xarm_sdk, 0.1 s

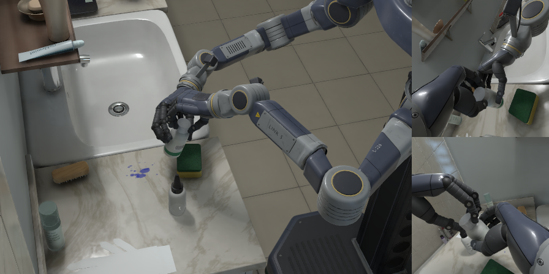R 576 -48 146, 6 91 -40, 96 7 29, 38, tips 15 19 124, 20 72 126, 4 73 126, -12 72 121, -28 67 109. L 558 -43 189, 28 -12 -95, -59 76 -27, 26, tips 12 -27 124, 23 -66 125, 5 -70 125, -12 -57 120, -28 -63 109. Camera 836 1062 1345, -20 -66 -73, -96 26 3
right.set_servo_cartesian([575.9, -48.2, 146.3, 144.3, -60.4, 126.1])
right.set_gripper_position(338)
right.move_thumb(14.8, 19.1, 124.1)
right.move_index(20.5, 71.8, 125.6)
right.move_middle(3.8, 72.6, 125.6)
right.move_ring(-12.4, 71.5, 120.7)
right.move_little(-27.8, 67.0, 109.1)
left.set_servo_cartesian([557.6, -43.0, 188.7, -164.3, 8.0, -140.2])
left.set_gripper_position(226)
left.move_thumb(12.2, -27.1, 123.6)
left.move_index(22.8, -65.7, 125.3)
left.move_middle(5.0, -69.7, 125.4)
left.move_ring(-11.8, -57.2, 119.9)
left.move_little(-28.0, -63.1, 109.3)

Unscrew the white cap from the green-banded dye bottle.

right.set_servo_cartesian([575.9, -48.8, 147.1, 143.7, -60.3, 126.2])
right.set_gripper_position(205)
right.move_thumb(16.4, 50.5, 115.1)
right.move_index(19.9, 52.3, 120.3)
right.move_middle(4.2, 60.3, 121.1)
right.move_ring(-12.5, 68.2, 120.3)
right.move_little(-27.7, 66.9, 109.1)
left.set_servo_cartesian([557.4, -43.7, 189.1, -162.5, 2.2, -121.0])
left.set_gripper_position(93)
left.move_thumb(24.2, -66.2, 105.6)
left.move_index(20.2, -42.5, 116.0)
left.move_middle(4.0, -52.7, 119.4)
left.move_ring(-12.8, -58.2, 120.9)
left.move_little(-27.9, -63.1, 109.3)
